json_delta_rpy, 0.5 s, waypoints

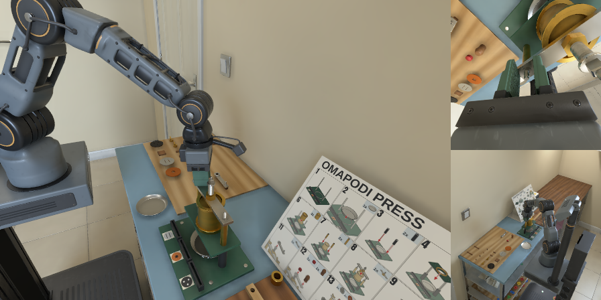R 454 -300 188, 7 -4 -100, -50 -87 0, 24. Base. Camera 251 -761 557, 44 75 -49, 88 -48 5

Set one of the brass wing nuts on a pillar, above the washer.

{"arm": {"position": {"x": 8.7, "y": 55.3, "z": 26.0}, "rotation": {"roll": -0.1, "pitch": 0.6, "yaw": 11.1}, "grip": 0.36}}
